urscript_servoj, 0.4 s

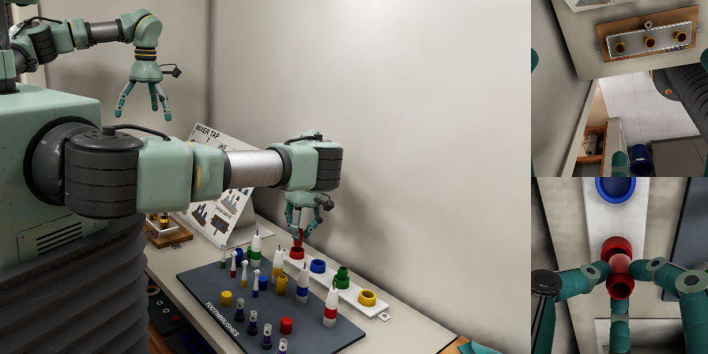R joints 85 28 -95 62 -120 97 54, 625 -234 84, -1 0 -100, -64 77 0, 19, tips 0 -17 146, 16 9 146, -15 9 146. L joints 114 36 -100 71 -116 124 -98, 577 272 337, 0 0 -100, 0 -100 0, 142, tips 0 82 147, 71 -41 147, -71 -41 147. Torso joints 377. Base. Camera -285 -644 593, 81 47 -34, 52 -85 7
servoj([1.4774, 0.4900, -1.6582, 1.0740, -2.0957, 1.6974, 0.9451]) # right
rq_move(220) # right
set_thumb([0.000, -0.017, 0.146]) # right
set_index([0.016, 0.009, 0.146]) # right
set_middle([-0.015, 0.009, 0.146]) # right
servoj([1.9810, 0.6216, -1.7467, 1.2418, -2.0318, 2.1594, -1.7073]) # left
rq_move(0) # left
set_thumb([0.000, 0.082, 0.147]) # left
set_index([0.071, -0.041, 0.147]) # left
set_middle([-0.071, -0.041, 0.147]) # left
set_torso([0.377])
set_base([0.000, 0.000, 0.0000])

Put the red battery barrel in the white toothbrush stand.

servoj([1.4693, 0.4728, -1.6558, 1.0462, -2.0975, 1.6848, 0.9407]) # right
rq_move(247) # right
set_thumb([0.000, -0.009, 0.142]) # right
set_index([0.005, 0.003, 0.141]) # right
set_middle([-0.004, 0.002, 0.140]) # right
servoj([1.9806, 0.6211, -1.7468, 1.2400, -2.0314, 2.1594, -1.7082]) # left
set_base([0.000, 0.000, 0.0003])
